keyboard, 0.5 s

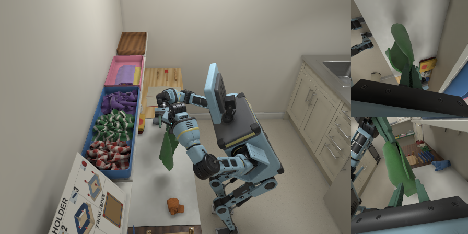R -56 1033 1214, 4 40 -92, -100 2 -4, 31. L -23 951 1093, -22 91 36, -90 -33 28, 3. Base. Camera 1348, 1 62 78, 100 -2 0

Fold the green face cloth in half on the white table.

R> d1 f9 s25 i1
